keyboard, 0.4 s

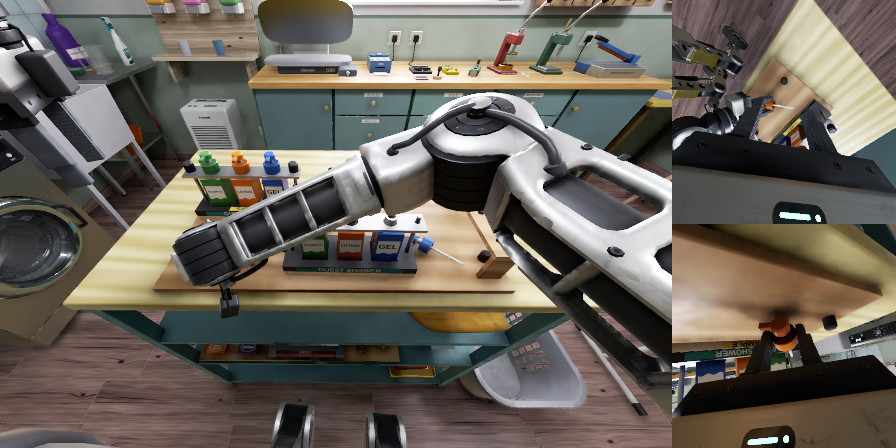R -228 354 275, -41 71 57, -81 -1 -58, 32. L -325 153 257, -1 100 0, -42 -1 91, 56. Base. Head 5 46. Camera 396, 0 72 70, 100 0 0

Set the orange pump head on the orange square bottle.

R> d2 r84 x10
